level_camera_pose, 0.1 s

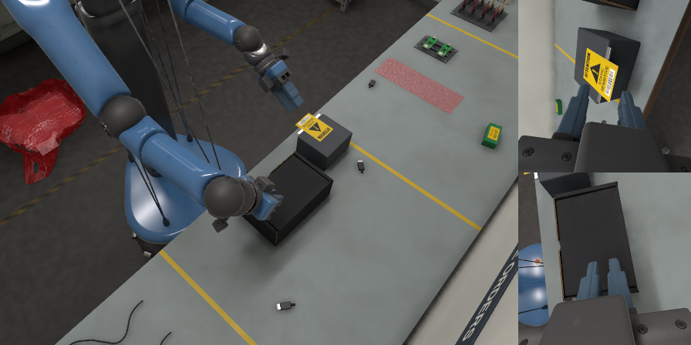R 32 810 452, 43 79 44, 71 0 -71, 13. L 99 860 789, 60 57 -56, -42 82 39, 38. Base. Camera 1774, 0 84 54, 100 0 0
R508702363543579544571500429013 L525715447560557444458582539038 B500500500

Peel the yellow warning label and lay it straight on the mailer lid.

L530719444560557444458582539038
